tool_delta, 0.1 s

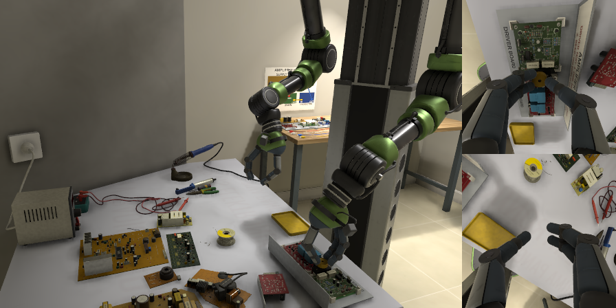R 91 408 1006, -34 91 -23, -88 -23 42, 25, tips 0 -22 145, 12 21 146, -12 21 147. L 229 486 711, 1 100 0, -97 1 -26, 14, tips 0 18 145, 12 -13 147, -12 -14 147. Base. Camera 543, 1 31 95, 100 -2 0

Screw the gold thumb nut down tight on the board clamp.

R500500500500500500501t500500500i500500500m500500500 L499501500499500555491t500494498i500503498m500501498 B500500500
